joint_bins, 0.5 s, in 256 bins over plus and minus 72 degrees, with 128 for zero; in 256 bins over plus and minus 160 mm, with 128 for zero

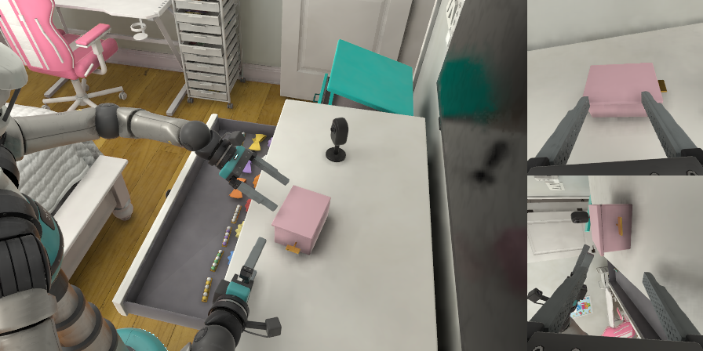R joints -19 43 31 119 -82 54 54, 403 -276 156, 75 59 -30, -32 -6 -94, 80. L joints 70 14 -70 87 -125 44 16, 536 -169 180, 49 -71 -50, -82 -57 0, 74. Torso joints 331. Camera 156 -672 891, 39 57 -72, 82 -57 -1

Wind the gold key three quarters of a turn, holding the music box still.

128 128 128 128 128 128 128 255 118 128 125 124 124 118 123 235 128
